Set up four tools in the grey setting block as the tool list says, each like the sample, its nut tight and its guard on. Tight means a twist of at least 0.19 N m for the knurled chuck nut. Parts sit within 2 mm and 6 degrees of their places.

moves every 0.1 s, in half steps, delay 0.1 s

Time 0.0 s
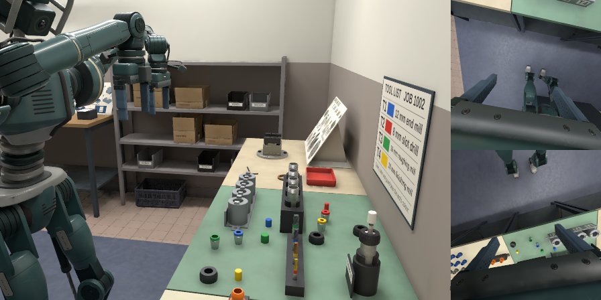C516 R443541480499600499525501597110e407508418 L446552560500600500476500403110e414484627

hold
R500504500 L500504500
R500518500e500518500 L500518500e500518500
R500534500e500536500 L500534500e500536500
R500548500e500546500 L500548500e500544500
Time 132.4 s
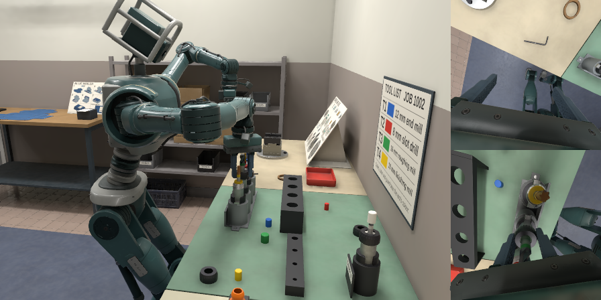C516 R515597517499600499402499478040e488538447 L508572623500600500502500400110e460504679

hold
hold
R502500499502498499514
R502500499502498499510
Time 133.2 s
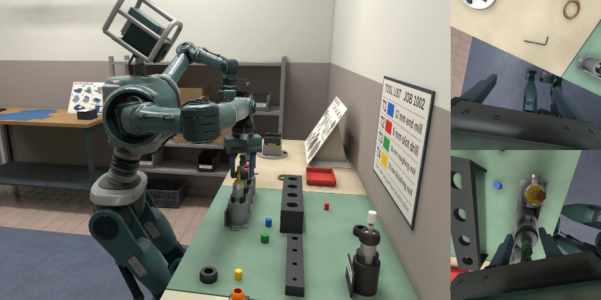C516 R515597517499600500402499480050e487538447 L508572623500600500502500400110e460504679

R500500500500422500500
R500500500500402500500
R500502500499396498500
R500500500499394498500e501498502
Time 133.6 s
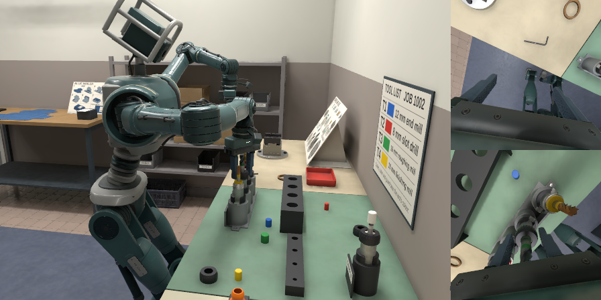C516 R515597517499600500428499431050e488539447 L508572623500600500502500400110e460504679

R500500500500396500500
R500500500500396500500
R500500500500396500500
R500500500500396500500e501498502
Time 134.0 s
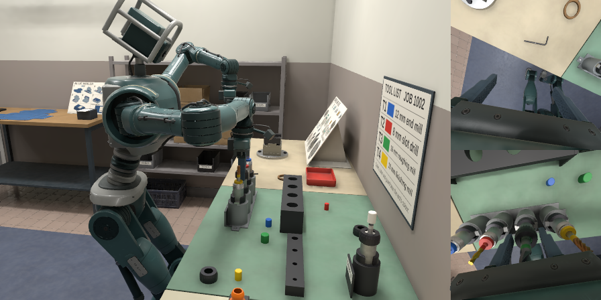C516 R515597517499600499499499400050e488540447 L508572623500600500502500400110e460504679

R500500500500396500500
R500500500500394500500
R500500500500394500500
R500500500500396500500
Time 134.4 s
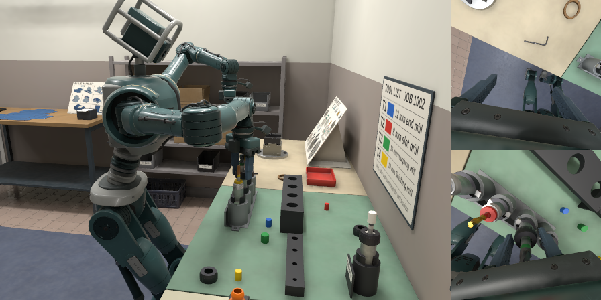C516 R515597517499600499570500429050e488540447 L508572623500600500502500400110e460504679

R500500500500396500500e499498498
R500500500500396500500
R500500500500396500500
R500500500500396500500
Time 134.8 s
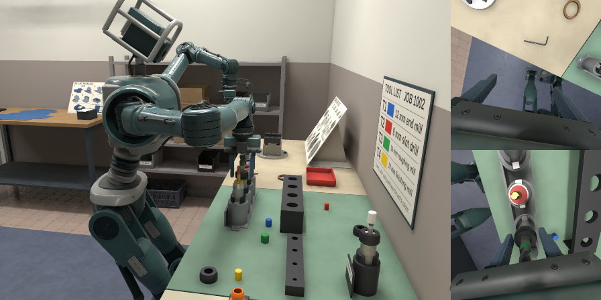C516 R515597517500600499600500499050e488541447 L508572623500600500502500400110e460504679

R502500499501394502500
R500500500501394502500e498500497
R500500500500396500500
R500500500500396500500
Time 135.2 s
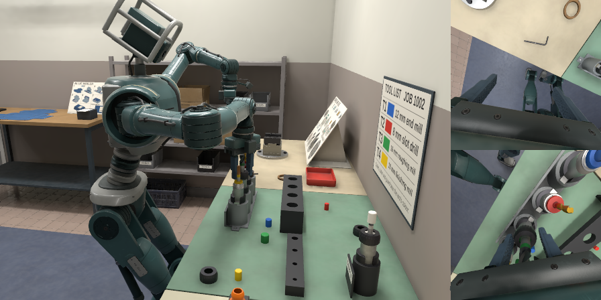C516 R515597517499600500571501570050e488542447 L508572623500600500502500400110e460504679

R500500500500396500500e500500500
R500500500502396499500
R500500500500396500500
R500500500500394500500
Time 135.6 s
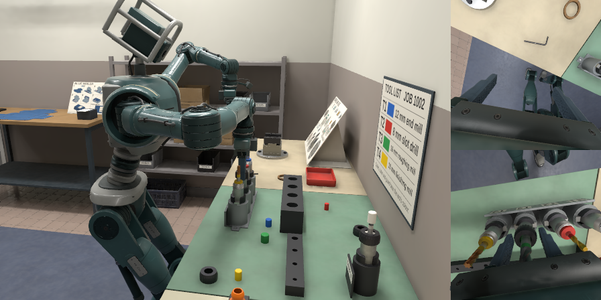C516 R515597517499600500501500600050e488542447 L508572623500600500502500400110e460504679

R501500502500394500500e501496502
R500500500500396500500
R500500500500398500500
R500500500500430500500
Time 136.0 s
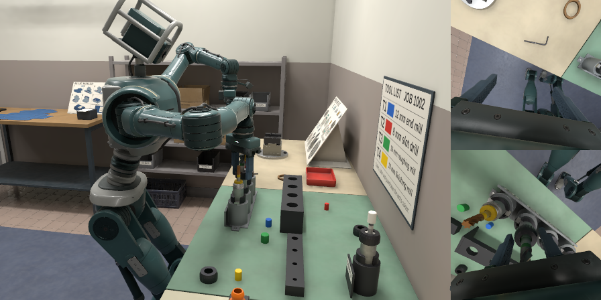C516 R515597517499600499430500571050e488542447 L508572623500600500502500400110e459505679

R500500500
R500500500500496500500
R500500500500500500460
R500500500500500500460
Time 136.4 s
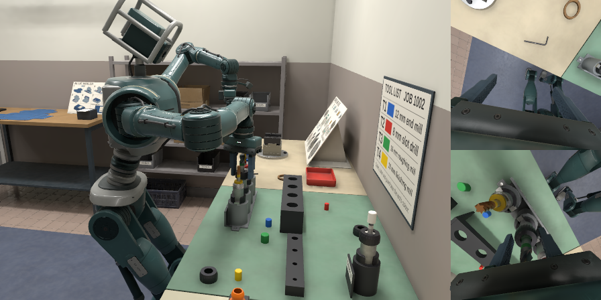C516 R515597517499600499416500554050e488543447 L508572623500600500502500400110e459505679

R500500500500500500460
R502500499500500500490
R502500499500504500490
R502500499500536500490
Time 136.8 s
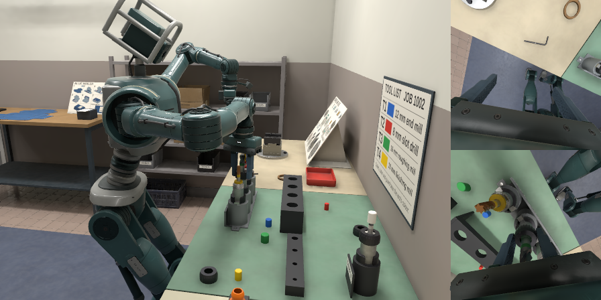C516 R515597517499600500416500554041e488543447 L508572623500600500502500400110e459505679

R502500499500576500500
R500500500500598500500e499496498
R500500500500604500500
R500500500500604500500
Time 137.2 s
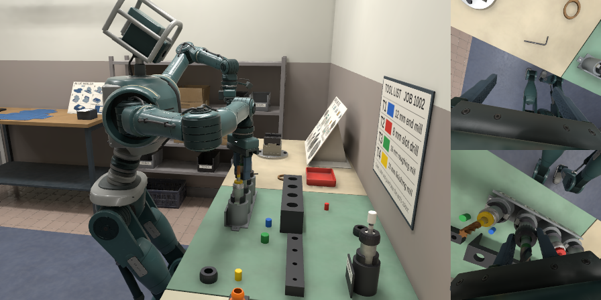C516 R515597517499600500459500591041e488543447 L508572623500600500502500400110e460504679

R500500500500602500500e499496498
R500500500500602500500
R500500500500604500500
R501500502500604500500e500498500
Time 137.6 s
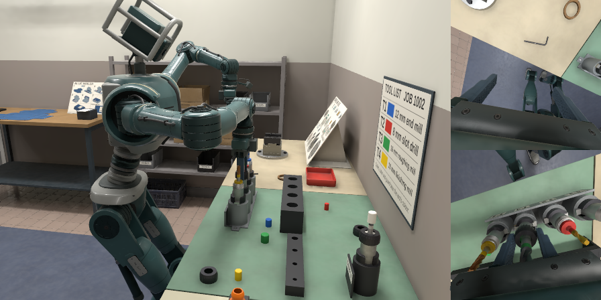C516 R515597517500600500534501594041e488542447 L508572623500600500502500400110e460503679

R501500502500604500500
R501500502500604500500
R501500502500602500500e500492500
R501500502500602500500
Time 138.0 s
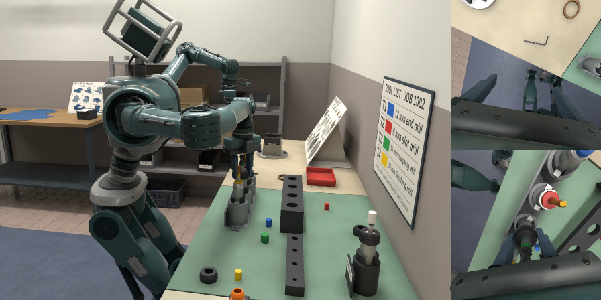C516 R515597517500600499590501543041e488542447 L508572623500600500502500400110e460504679

R501500502500604500500
R501500502500604500500
R502500503502604499500
R502500503502604499500e499496498
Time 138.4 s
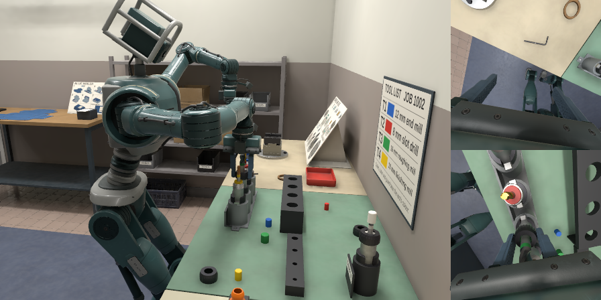C516 R515597517499600499595500468041e488541447 L508572623500600500502500400110e460504679

R502500503502604499500
R504500502500602500500
R504500502500600500500e500492500
R503500501502570499500
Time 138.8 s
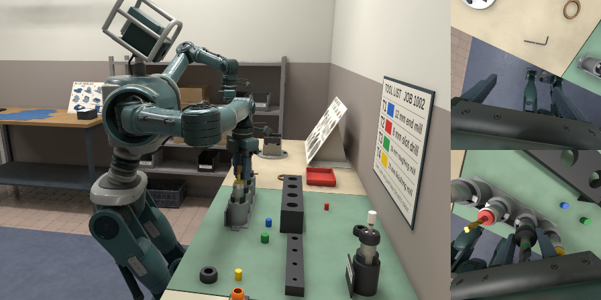C516 R515597517499600499545499411041e488541447 L508572623500600500502500400110e460504679

R503500501502528499500
hold
hold
R504500502500544500500
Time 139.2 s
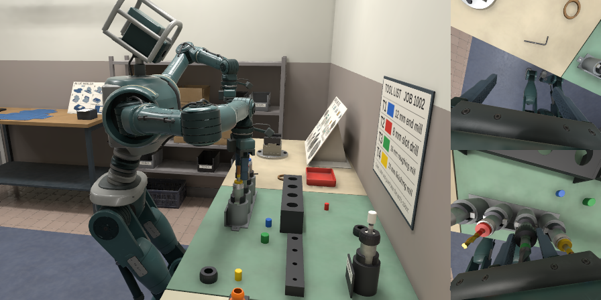C516 R515597517499600499525499403041e488540447 L508572623500600500502500400110e460504679

R503500501500586500500
R503500501502594499500
R503500501502580499500
R503500501500548500500
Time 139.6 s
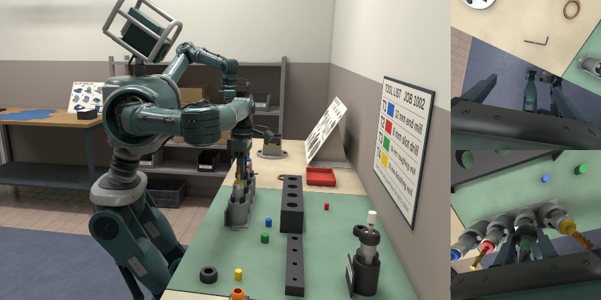C516 R515597517499600499470499405041e488540447 L508572623500600500502500400110e460504679

hold
R503500501
hold
R503500501500504500500
R503500501500512500500
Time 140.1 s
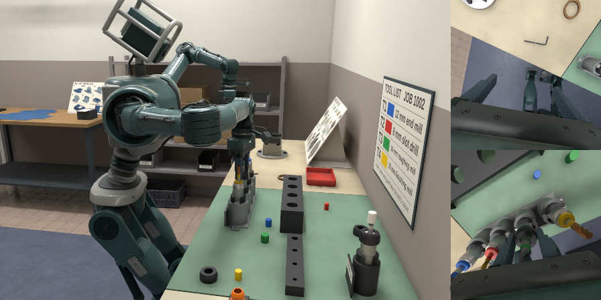C516 R515597517499600499458499409041e488540447 L508572623500600500502500400110e460504679

R503500501499518498500
R501500502501514497500
hold
hold
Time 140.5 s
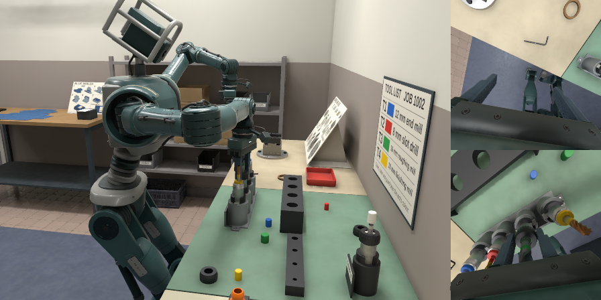C516 R515597517500600499450499414041e488540447 L508572623500600500502500400110e460504679

R501500502501516502500
R501500502501530502500e499494498
R499500503500522500500
R499500503
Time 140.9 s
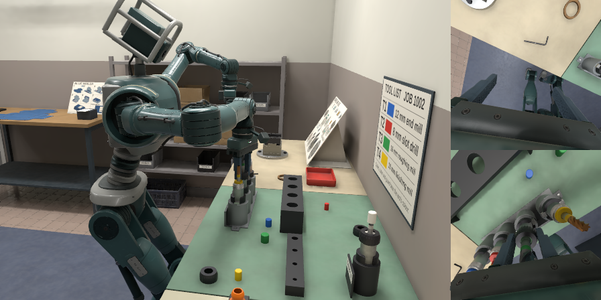C516 R515597517499600499440499420041e488539447 L508572623500600500502500400110e460504679

hold
hold
R499500503500520500500
R499500503500542500500
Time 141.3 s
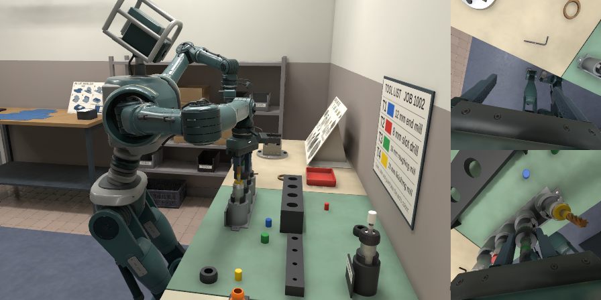C516 R515597517499600499436499423040e488539447 L508572623500600500502500400110e460504679

R501500502500552500500
R501500502500550500500
R501500502500532500500
hold
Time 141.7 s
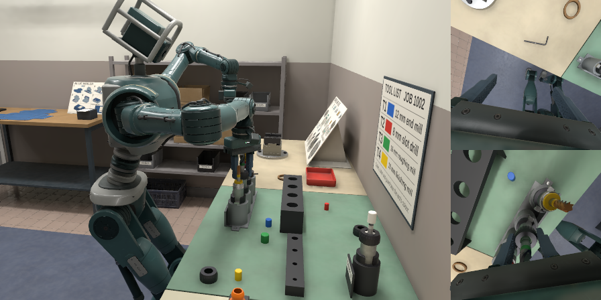C516 R515597517499600499415499448042e488539447 L508572623500600500502500400110e460504679

hold
R501500502502502499514
R501500502502502499510
R500502500500500500500
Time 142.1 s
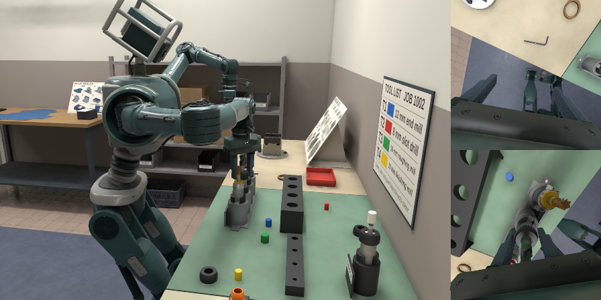C516 R515597517500600500413500450051e488539447 L508572623500600500502500400110e460504679

hold
hold
hold
R500474500
R500448500
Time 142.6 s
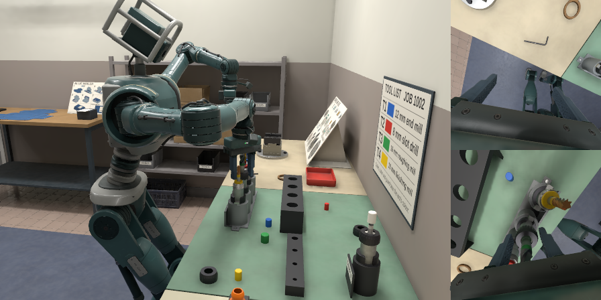C516 R515597517500600500413499450051e488539447 L508572623500600500502500400110e460504679

R500428500
R499422498e495462503
R499424494500498500500
R495434487500494500507
